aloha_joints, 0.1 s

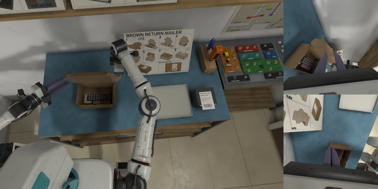R joints 96 16 -81 45 -86 98 -61, 614 -149 185, -2 13 -99, -100 -3 1, 2. L joints 61 66 -62 123 -124 30 -52, 557 134 229, 71 -60 -35, 39 -7 92, 30. Torso joints 377. Base. Camera 122 -264 1141, 35 -2 -94, -3 -100 1
[1.060, 1.152, -1.088, 2.141, -2.170, 0.526, -0.910, 0.23, 1.670, 0.283, -1.417, 0.788, -1.507, 1.717, -1.070, 0.02, 0.377, 0.000, 0.000, 0.000]

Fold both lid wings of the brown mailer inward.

[1.311, 1.008, -1.109, 1.985, -1.865, 0.969, -0.930, 0.23, 1.669, 0.285, -1.417, 0.790, -1.507, 1.715, -1.071, 0.00, 0.377, 0.000, 0.000, 0.000]
